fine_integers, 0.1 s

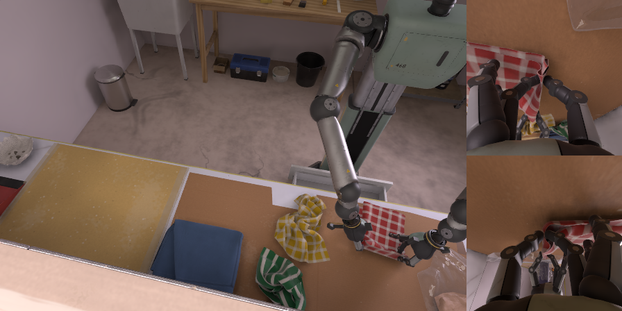R 663 -64 894, 8 49 -87, -100 3 -7, 0, tips 0 -9 146, 23 77 145, 0 8 148, -23 77 146. L 679 82 891, 10 -24 -97, 100 4 9, 0, tips 0 6 144, 23 -77 145, 0 -11 147, -23 -84 143. Base. Camera 1175 -450 1979, -59 -14 -79, -23 97 1
66325,-6358,89445,-18954,19101,4239,0,0,-936,14614,2303,7737,14508,0,802,14828,-2303,7737,14551,67936,8215,89139,20168,20783,-1565,0,0,623,14430,2303,-7745,14543,0,-1136,14714,-2303,-8394,14313,0,0,0

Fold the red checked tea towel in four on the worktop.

66719,-6481,89112,-19011,19157,4180,0,0,1738,13039,2303,7776,14560,0,-3159,12150,-2303,7803,14508,68349,8267,88807,20229,20866,-1509,0,0,-1556,13121,2303,-7729,14552,0,2664,12341,-2303,-8892,13967,-2,1,1
